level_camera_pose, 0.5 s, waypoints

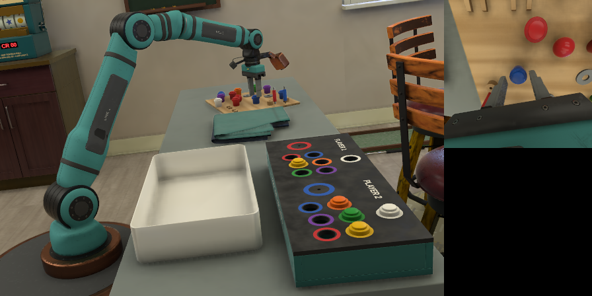R 87 444 1985, 0 100 0, -49 0 87, 44. Base. Camera 1238, -4 32 95, 99 12 0
R522611746500600500451500587044 B500500500

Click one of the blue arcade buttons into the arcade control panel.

R522613746
